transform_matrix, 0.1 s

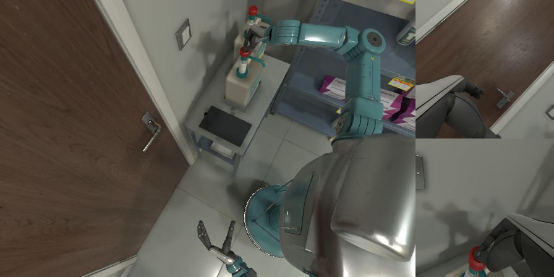R 486 -512 417, 39 15 -91, 45 -89 5, 0, tips 19 42 122, 17 50 123, 6 44 70. L 376 162 261, 35 -93 7, -92 -36 -12, 96, tips 15 12 123, 21 -106 124, 4 -106 125. Base. Camera 362 143 1131, 18 -31 -93, -94 -35 -6
right matrix: 0.801 0.452 0.393 0.486 0.428 -0.891 0.153 -0.512 0.420 0.046 -0.907 0.417; gripper: 0.000; thumb: 0.019 0.042 0.122; index: 0.017 0.050 0.123; middle: 0.006 0.044 0.070
left matrix: -0.142 -0.924 0.355 0.376 0.024 -0.361 -0.932 0.162 0.990 -0.124 0.073 0.261; gripper: 0.096; thumb: 0.015 0.012 0.123; index: 0.021 -0.106 0.124; middle: 0.004 -0.106 0.125
base: 0.000 0.000 0.000

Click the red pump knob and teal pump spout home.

right matrix: 0.808 0.452 0.379 0.486 0.426 -0.891 0.155 -0.514 0.408 0.036 -0.912 0.399; thumb: 0.017 0.048 0.120; index: 0.018 0.045 0.120; middle: 0.006 0.044 0.068
left matrix: -0.141 -0.924 0.355 0.377 0.022 -0.361 -0.932 0.161 0.990 -0.123 0.072 0.261
